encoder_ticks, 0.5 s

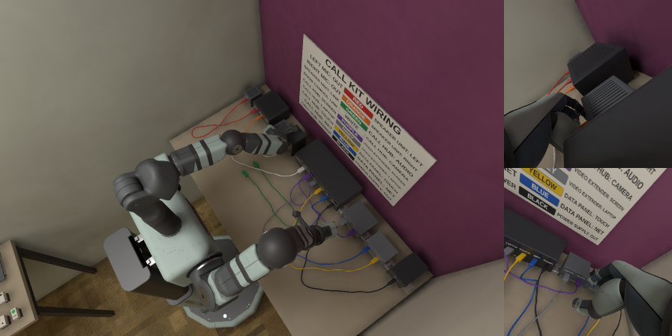R joints 147 8 1 130 6 24 18, 481 -219 209, 9 21 -97, 94 -33 1, 12, tips 12 22 104, 12 57 105, 6 37 62, -8 34 55. L joints 89 -4 16 46 59 -18 70, 615 287 39, 26 3 -97, 8 -100 -1, 5, tips 11 -27 89, 15 -51 94, 6 -38 53, -9 -36 47. Torso joints 808. Base. Camera 185 -385 1411, 16 39 -91, 83 -55 -9
3722,2144,2059,3532,2115,2316,2249,12,12,22,104,12,57,105,6,37,62,-8,34,55,3061,2001,2227,2571,2717,1848,2846,5,11,-27,89,15,-51,94,6,-38,53,-9,-36,47,808,0,0,2048

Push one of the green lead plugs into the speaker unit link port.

3722,2144,2059,3533,2115,2316,2249,13,12,22,104,12,57,105,5,37,61,-8,34,55,3210,2064,2305,2847,2761,1940,2917,11,14,-23,90,15,-56,91,6,-37,61,-9,-34,54,808,0,0,2048
